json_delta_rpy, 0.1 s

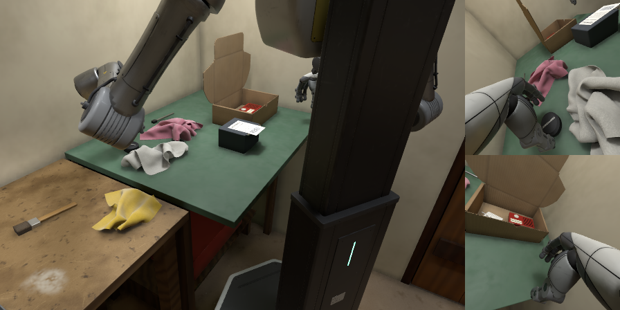R 421 -289 913, 0 0 -100, 100 1 0, 63, tips 12 11 134, 25 90 135, 7 90 135, -11 91 132. L 491 396 863, 0 0 -100, -65 76 0, 76, tips 11 -5 134, 25 -97 136, 6 -97 135, -11 -97 131. Base. Camera -532 507 1350, 78 -38 -50, -43 -90 3

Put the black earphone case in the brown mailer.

{"right": {"grip": 0.61}, "left": {"position": {"x": 0.5, "y": 0.1, "z": -8.8}}}
